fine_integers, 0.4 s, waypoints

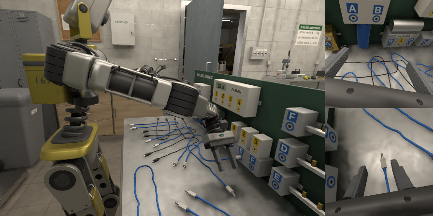R 533 -249 81, 7 -66 -75, -99 -10 0, 45. L 473 288 254, 79 -26 -56, -32 -95 0, 110. Base. Camera 198 -696 445, 20 94 -29, 98 -20 1
53250,-24907,8110,19002,-17163,7242,4535,47321,28835,25381,26138,-4241,13890,11000,0,0,0

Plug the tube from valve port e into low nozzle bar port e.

53099,-24983,8117,18752,-17358,7149,4535,47310,28802,25365,26135,-4241,13891,11000,3,2,1
